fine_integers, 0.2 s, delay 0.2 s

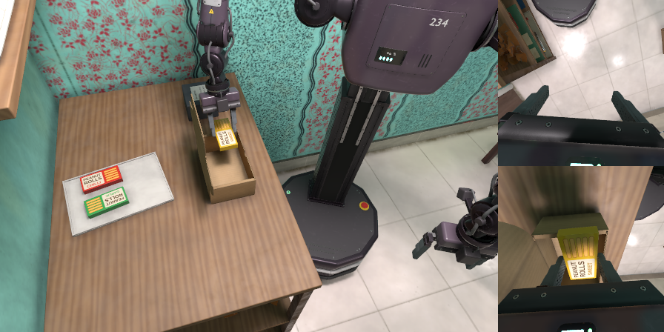R 186 -434 922, 31 17 -94, -48 88 1, 54. L 484 165 937, 0 0 -100, 0 100 0, 110. Base. Camera 885 -239 1684, -60 -10 -79, -19 98 3
18575,-43386,92217,-6831,27047,1326,5436,48418,16538,93650,-1,-31391,-26,11000,0,0,0

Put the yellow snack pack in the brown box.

25066,-41081,92113,-6604,27028,1308,4803,48414,16551,93654,5,-31404,-5,11000,15,-1,5
